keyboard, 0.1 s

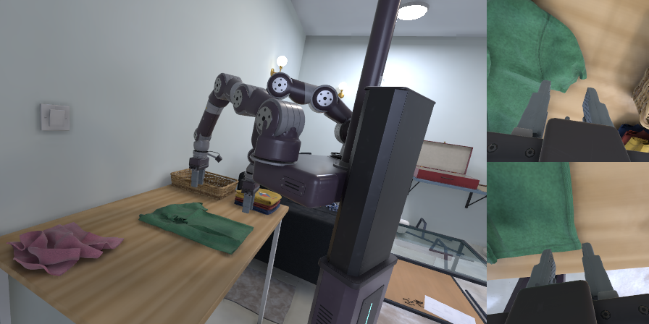R 72 371 911, -1 100 0, 33 0 94, 36. L -167 338 1047, 0 100 0, 32 0 95, 43. Base. Camera 463, 3 19 98, 99 -14 0

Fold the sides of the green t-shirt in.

R> d3 f9 L> a3 f13 w1
